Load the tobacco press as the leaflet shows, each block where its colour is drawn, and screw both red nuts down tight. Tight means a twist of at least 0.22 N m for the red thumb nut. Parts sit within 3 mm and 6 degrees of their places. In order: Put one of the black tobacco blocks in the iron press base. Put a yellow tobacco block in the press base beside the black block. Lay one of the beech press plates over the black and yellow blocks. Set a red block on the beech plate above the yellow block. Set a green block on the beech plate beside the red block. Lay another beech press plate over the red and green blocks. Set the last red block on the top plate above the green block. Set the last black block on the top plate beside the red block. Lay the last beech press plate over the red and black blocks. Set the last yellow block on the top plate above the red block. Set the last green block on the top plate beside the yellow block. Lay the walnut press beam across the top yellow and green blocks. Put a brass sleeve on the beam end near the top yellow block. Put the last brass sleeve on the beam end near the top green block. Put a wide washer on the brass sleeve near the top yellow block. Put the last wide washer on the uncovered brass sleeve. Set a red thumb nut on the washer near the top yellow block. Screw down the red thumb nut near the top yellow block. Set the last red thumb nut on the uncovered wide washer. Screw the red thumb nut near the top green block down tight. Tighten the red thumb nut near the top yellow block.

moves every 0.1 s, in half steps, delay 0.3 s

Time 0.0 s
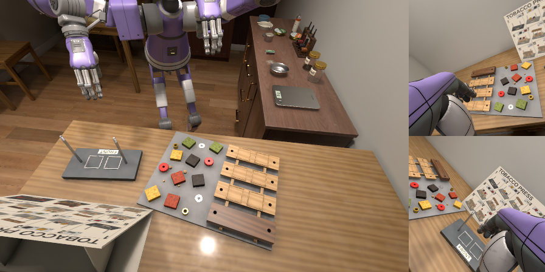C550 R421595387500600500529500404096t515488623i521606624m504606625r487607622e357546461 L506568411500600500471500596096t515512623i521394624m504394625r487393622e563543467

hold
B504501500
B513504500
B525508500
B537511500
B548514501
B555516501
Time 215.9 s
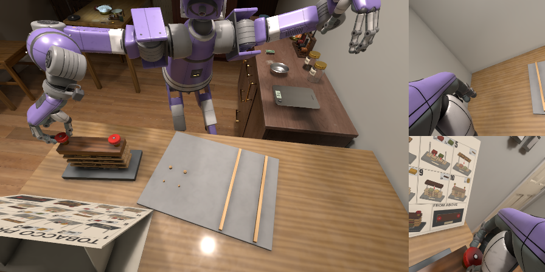C550 R401611346499600500415499448025t513526624i524566624m506566625r489543556e380573421 L599553390500600500471500596096t515512623i521394624m504394625r487393622e622558456

R499500498500508500500
Rt512535484
hold
hold
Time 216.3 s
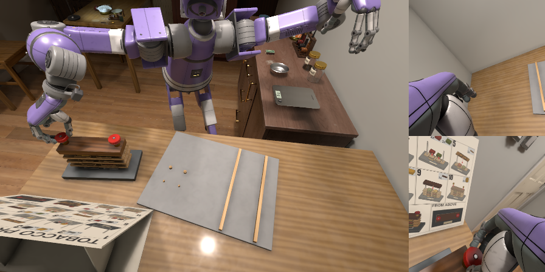C550 R401611346500600500413500451025t513526624i524566624m506566625r489543556e380574419 L598553390500600500471500596096t515512623i521394624m504394625r487393622e622558456

R500498500500504500500
R500498500500508500500
R499500498500510500500
hold
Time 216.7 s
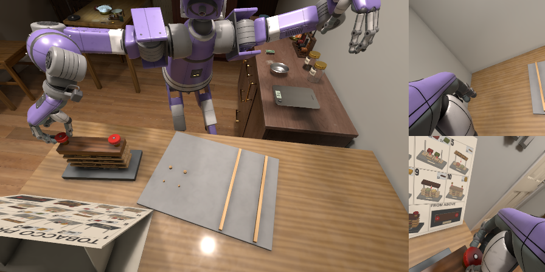C550 R401611346500600500413500451025t514526623i524566624m506566625r489543556e380574419 L599553390500600500471500596096t515512623i521394624m504394625r487393622e622558456

hold
hold
R499498498500504500500
R499498498500508500500
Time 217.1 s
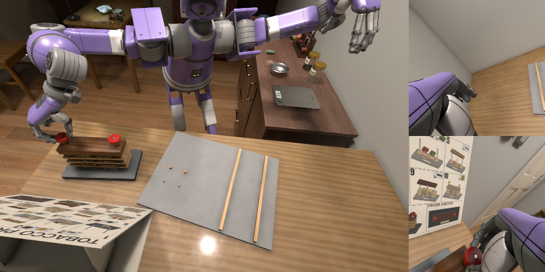C550 R401611346500600500411499455025t515526623i524566624m506566625r489543556e380574418 L599553390500600500471500596096t515512623i521394624m504394625r487393622e622558456

R499498498500510500500
hold
hold
Rt508527491i498487496m499486494
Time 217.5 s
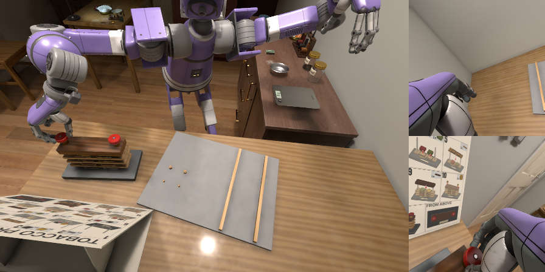C550 R401611346500600500409500458025t515526623i524566624m506566625r489543556e380575417 L599553390500600500471500596096t515512623i521394624m504394625r487393622e622558456

Rt503510498i499496499m500495498
R499496498t500499500i500501500m500501500
Rt500499500i500502500
Rt501499500i500502500m500502500
R500498500500494500500t501499500i500502500m500502500
R500500500500456500500t501495499i500506500m500506499r500499502e493482546
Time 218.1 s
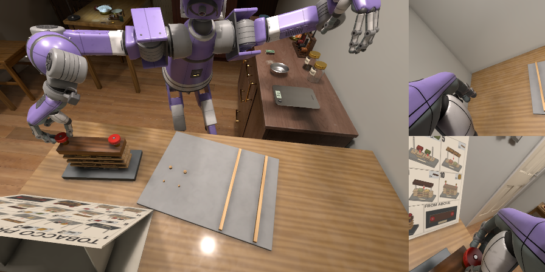C550 R401611345500600500409500459027t514524624i524567625m506567625r489543556e381575416 L599553390500600500471500596096t515512623i521394624m504394625r487393622e622558456

R501500502502418499500t501494500i500507501m500507500r500499505
R500500504502398499500t500496500i500504500m500505500r501497506
R501500502499396498500t500499501r501498506e498482594
R500500500499396498500r501499505
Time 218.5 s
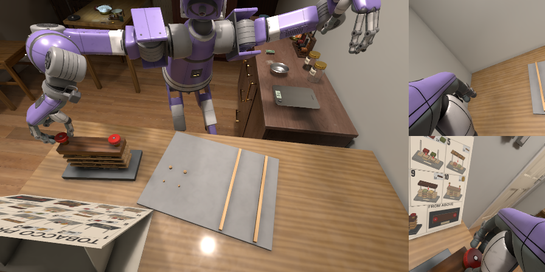C550 R401611345499600500414500448033t515522624i524570625m506570625r489543556e380574420 L599553390500600500471500596096t515512623i521394624m504394625r487393622e622558456

R500500500499400498500r500500504e499510546
R498498501497400499500t500501500i500501501
R497498499497402499500
R499500498499402498500e494536466
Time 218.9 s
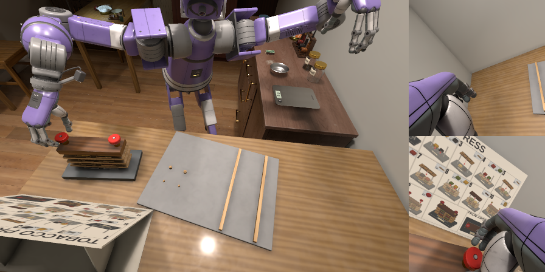C550 R401611346499600502482501402041t515518624i524574625m506575625r490540564e379570440 L599553390500600500471500596096t515512623i521394624m504394625r487393622e622558456

R501500497500398500500
R500500500500396500500
R500500500500398500500
R502500499500428500500
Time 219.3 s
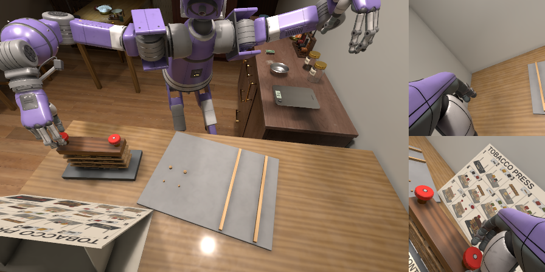C550 R401611346500600500553500415041t515519624i524575626m506575625r490540566e378576434 L599553390500600500471500596096t515512623i521394624m504394625r487393622e622558456

R502500499500470500500
hold
hold
Rt500502500i500497500m500499500
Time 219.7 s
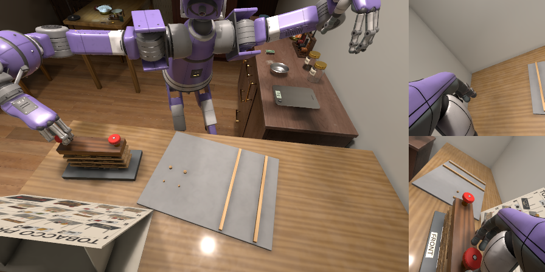C550 R401611345500600500592500461041t515519624i524575626m506575625r490540566e379579422 L599553390500600500471500596096t515512623i521394624m504394625r487393622e622558456

R498502501t500505500i500494500m500495500
R499504503i500494500
R499504503t500504500i500494500m500495500
Rt500504500i500494500m500495500
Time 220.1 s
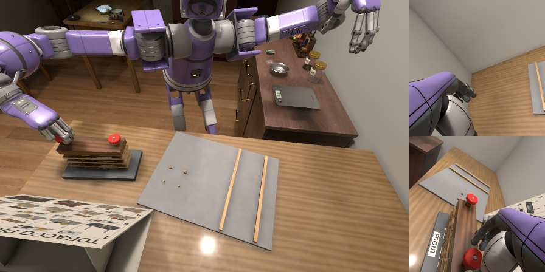C550 R401611345500600500592500461039t515519624i524574626m506574625r490540566e379578423 L599553390500600500471500596096t515512623i521394624m504394625r487393622e622558456

Rt500504500i500498500m500495500
R500502500500502500500t499500500i500497499m500499500
R498502501500522500500t500512497i499492498m500495498r500500499
R498502501500548500500t502526492i498485496m500488495r500500497
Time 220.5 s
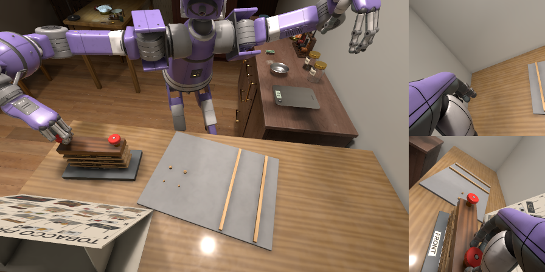C550 R401611346500600500592500461030t515524624i524568626m506569625r490540566e379578423 L599553390500600500471500596096t515512623i521394624m504394625r487393622e622558456

R498500501500562500500t505538484i497479493m499481492
R497500499500566500500m499481492r500500497e498490553
R497500497498566501500t509537484i496480493m499479491r500500497
R497500497498568501500t511536485
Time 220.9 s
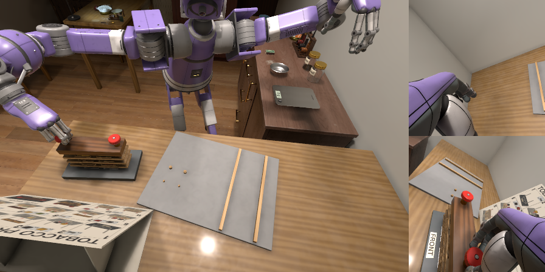C550 R401612346500600500581500441026t513526624i524565625m507569625r490540564e378577430 L599553390500600500471500596096t515512623i521394624m504394625r487393622e622558456

R497500497498554501500t512536485r500500497
R495500498500536500500t513536484r500501497e501490519
R495500498500526500500
R495500498500524500500
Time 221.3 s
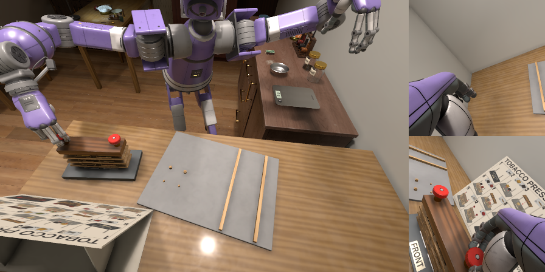C550 R402612346500600500546500411024t510528624i525564625m507568625r490540560e379573439 L599553391500600500471500596096t515512623i521394624m504394625r487393622e622558456

R496500500500524500500t514537484m498479491r500501498
R496500500501524502500
R496500500501524502500
R496500500500524500500t514537483i496480492r500502499
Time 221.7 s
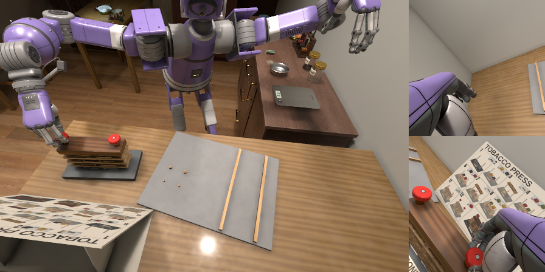C550 R402612346500600500530500405024t511527624i525564626m507568625r490541558e379572440 L599553390500600500471500596096t515512623i521394624m504394625r487393622e622558456

R496500500498524501500
R496500500498524501500e501498502
R496500500500524500500
R496500500500524500500
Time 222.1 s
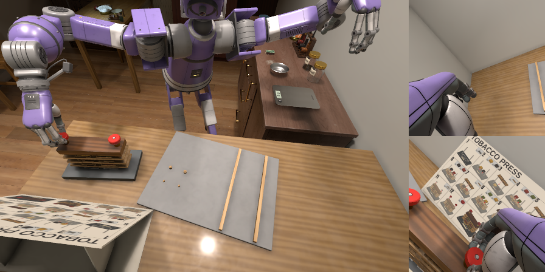C550 R402612346500600500515500401024t512527624i525565626m506568625r490542556e379570441 L599553390500600500471500596096t515512623i521394624m504394625r487393622e622558456

R497500499501524502500
R498500501501524502500t512537483i494479492
R498500501500524500500
R498500501500524500500
